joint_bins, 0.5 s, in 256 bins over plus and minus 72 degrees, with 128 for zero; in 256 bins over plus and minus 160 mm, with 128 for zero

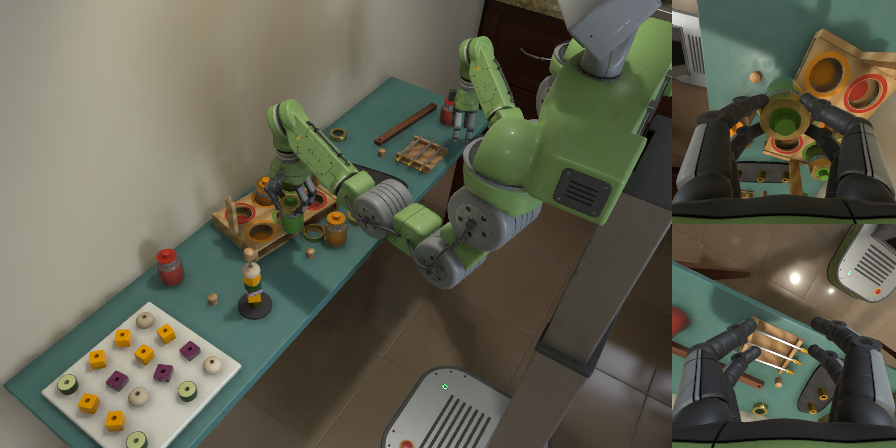R joints 41 -15 84 42 122 144 -36, 403 -475 139, -1 0 -100, -47 88 0, 60, tips 18 -38 147, 18 38 147, -18 38 147, -18 -38 146. L joints -12 20 57 31 53 -138 -105, 600 89 149, -1 1 -100, 98 18 -1, 33, tips 20 24 145, 18 -24 145, -18 -28 145, -18 30 145. Torso joints 761. Base. Camera -82 908 1131, 39 -59 -70, -82 -57 3

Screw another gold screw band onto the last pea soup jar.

128 127 128 128 128 128 128 122 128 128 128 128 128 128 128 128 128 128 128 128 122 164 97 109 112 152 158 37 128 128 128 128 128 128 128 128 127 128 128 128 128 128 128 128
